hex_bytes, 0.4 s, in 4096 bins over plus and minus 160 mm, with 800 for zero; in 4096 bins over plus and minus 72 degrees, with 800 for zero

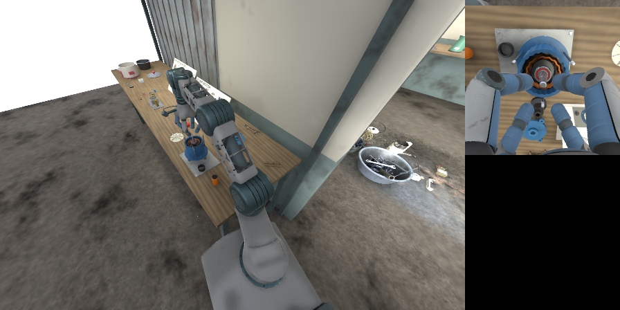R -220 514 647, 0 100 0, 11 0 99, 42, tips 0 -31 158, 31 0 158, 0 31 158, -31 0 158. Base. Camera 733, 0 74 67, 100 0 0

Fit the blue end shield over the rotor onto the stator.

7067867D88018007D5A818007AA80185E8008028008547FE7AD8007FE800800800
